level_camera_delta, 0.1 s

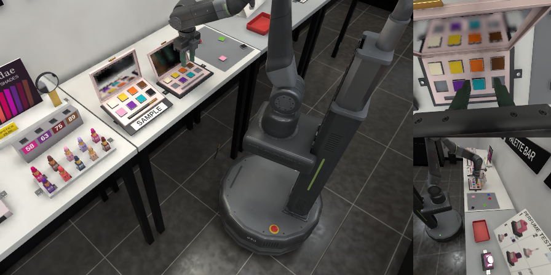R -69 780 1072, -1 100 0, 66 1 76, 41. Camera 1708, 1 77 64, 100 -1 0

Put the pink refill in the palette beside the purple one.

R546501532500500499500
